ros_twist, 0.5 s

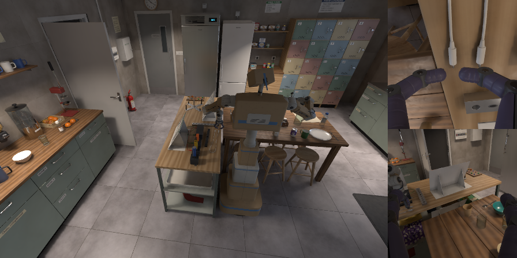R 441 -314 439, 44 90 -7, 89 -45 -13, 126, tips 0 -74 146, 0 74 147. L 334 321 42, 12 -1 -99, 11 99 0, 14, tips 0 16 130, 0 -15 131. Base. Camera -1498 364 1324, 81 12 -58, 13 -99 -2

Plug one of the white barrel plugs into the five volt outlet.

right_twist: {linear: {x: 0.000, y: 0.000, z: 0.000}, angular: {x: 0.00, y: 0.00, z: 0.00}}
right_gripper: {position: 0.126}
right_thumb: {thumb_x: 0.000, thumb_y: 0.000, thumb_z: 0.000}
right_index: {index_x: 0.000, index_y: 0.000, index_z: 0.000}
left_twist: {linear: {x: 0.001, y: 0.003, z: -0.074}, angular: {x: 0.01, y: -0.01, z: 0.02}}
left_gripper: {position: 0.014}
left_thumb: {thumb_x: 0.000, thumb_y: 0.000, thumb_z: 0.000}
left_index: {index_x: 0.000, index_y: 0.000, index_z: 0.000}
cmd_vel: {linear: {x: 0.000, y: 0.000}, angular: {z: 0.000}}
